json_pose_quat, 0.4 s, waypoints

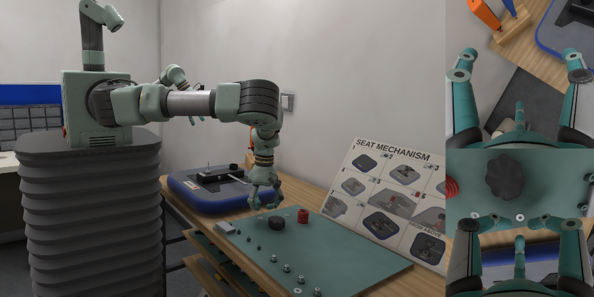R 474 -283 48, 0 0 -100, -78 62 0, 29, tips 0 -23 133, 19 12 132, -19 11 133. L 535 305 266, 50 -31 -81, -51 -86 1, 142, tips 0 82 147, 71 -41 147, -71 -41 147. Base. Camera -96 -1061 479, 46 85 -24, 88 -47 3
{"right": {"position": [0.474, -0.283, 0.048], "rotation": [0.000, -0.435, 0.900, -0.002], "gripper": 0.029, "thumb": [0.000, -0.023, 0.133], "index": [0.019, 0.012, 0.132], "middle": [-0.019, 0.011, 0.133]}, "left": {"position": [0.535, 0.305, 0.266], "rotation": [0.087, 0.918, -0.247, 0.296], "gripper": 0.142, "thumb": [0.000, 0.082, 0.147], "index": [0.071, -0.041, 0.147], "middle": [-0.071, -0.041, 0.147]}, "base": [0.000, 0.000, 0.000]}

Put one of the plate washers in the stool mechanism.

{"right": {"position": [0.476, -0.282, 0.011], "rotation": [0.000, -0.431, 0.902, -0.001], "thumb": [0.000, -0.022, 0.133], "index": [0.019, 0.011, 0.133]}, "left": {"position": [0.536, 0.305, 0.266]}}
